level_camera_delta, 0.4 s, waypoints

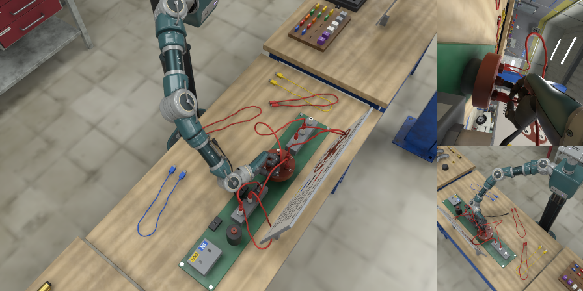R 175 1262 686, 94 34 -10, 18 -21 96, 0, tips 16 38 106, 19 55 108, 6 45 63, -10 43 56, -22 42 51. Base. Camera 2181, -4 85 53, 100 5 0

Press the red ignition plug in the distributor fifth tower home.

R497500497500500500505t502494501i499508500m500498511r500498507l501497509 B500500500
